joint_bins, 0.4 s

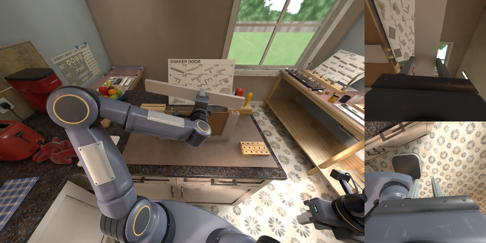R joints -46 -40 -32 127 141 -95 -160, 201 -331 1125, -1 0 -100, 0 -100 0, 32. L joints 3 24 51 119 52 -76 18, 527 75 1279, 99 13 -5, 6 -9 99, 57. Torso joints 578. Base. Head 16 45. Camera 50 23 1594, 68 20 -70, 28 -96 0

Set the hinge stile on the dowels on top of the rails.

128 128 129 128 128 128 128 75 100 179 108 113 107 76 158 109 128 128 128 128 128 128
